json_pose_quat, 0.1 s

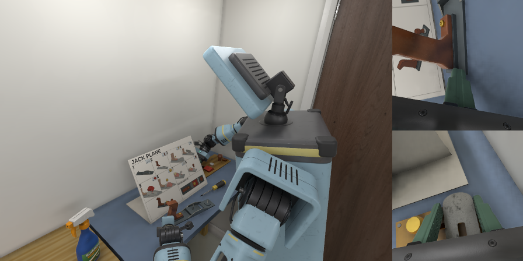R 477 -444 34, 31 66 -69, 91 -42 1, 50. L 381 59 20, 45 -69 -57, -31 48 -82, 0. Base. Camera 20 701 760, 34 -87 -36, -92 -38 6
{"right": {"position": [0.477, -0.444, 0.034], "rotation": [0.209, -0.771, -0.498, -0.336], "gripper": 0.050}, "left": {"position": [0.381, 0.059, 0.020], "rotation": [0.130, -0.252, 0.851, -0.442], "gripper": 0.000}, "base": [0.000, 0.000, 0.000]}

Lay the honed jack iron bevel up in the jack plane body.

{"right": {"position": [0.477, -0.444, 0.035], "rotation": [0.209, -0.772, -0.498, -0.335], "gripper": 0.036}, "left": {"position": [0.380, 0.059, 0.017], "rotation": [0.129, -0.253, 0.852, -0.440]}}
